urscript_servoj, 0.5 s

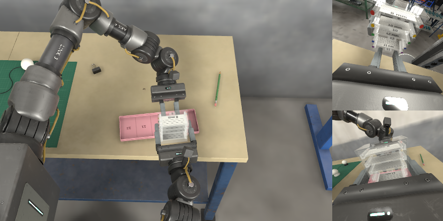R joints 68 -16 -91 64 -2 18 -112, 440 382 148, -15 99 0, 99 15 0, 90. L joints -36 107 -2 99 4 60 -119, 434 420 115, 13 -90 -42, -99 -14 0, 30. Torso joints 686. Camera 427 -140 1009, -1 56 -83, 100 2 0
servoj([1.1883, -0.2841, -1.5938, 1.1206, -0.0364, 0.3087, -1.9577]) # right
rq_move(47) # right
servoj([-0.6280, 1.8748, -0.0323, 1.7261, 0.0615, 1.0544, -2.0852]) # left
rq_move(185) # left
set_torso([0.686])

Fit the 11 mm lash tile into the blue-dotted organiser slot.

servoj([1.1883, -0.2835, -1.5935, 1.1221, -0.0358, 0.3084, -1.9576]) # right
rq_move(70) # right
servoj([-0.6461, 1.8821, -0.0109, 1.7562, 0.0668, 1.0165, -2.0751]) # left
